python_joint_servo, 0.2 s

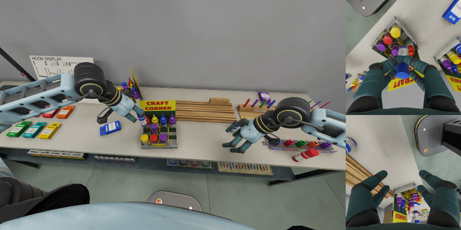R joints 107 75 -114 130 -82 64 69, 382 -195 155, 6 33 -94, -95 31 5, 63, tips 19 -40 131, 19 40 131, -19 39 131, -19 -39 131. L joints 80 76 -72 136 -95 79 117, 405 210 218, 29 -18 -94, 54 84 0, 0, tips 18 7 130, 19 -6 131, -19 -23 131, -19 21 131. Torso joints 664. Base. Camera 128 11 597, 62 9 -78, 15 -99 0
right.servo_j([1.869, 1.310, -1.990, 2.261, -1.430, 1.112, 1.205])
right.gripper.move(0.063)
right.move_thumb(0.019, -0.040, 0.131)
right.move_index(0.019, 0.040, 0.131)
right.move_middle(-0.019, 0.039, 0.131)
right.move_ring(-0.019, -0.039, 0.131)
left.servo_j([1.398, 1.335, -1.262, 2.373, -1.658, 1.383, 2.048])
left.gripper.move(0.000)
left.move_thumb(0.018, 0.007, 0.130)
left.move_index(0.019, -0.006, 0.131)
left.move_middle(-0.019, -0.023, 0.131)
left.move_ring(-0.019, 0.021, 0.131)
torso.move(0.664)
base.move(0.000, 0.000, 0.000)

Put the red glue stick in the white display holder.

right.servo_j([1.872, 1.553, -1.981, 2.229, -1.458, 1.206, 1.094])
left.servo_j([1.399, 1.333, -1.262, 2.373, -1.658, 1.385, 2.049])
left.move_thumb(0.018, 0.005, 0.130)
left.move_index(0.019, -0.003, 0.129)
left.move_middle(-0.019, -0.018, 0.129)
left.move_ring(-0.019, 0.016, 0.129)
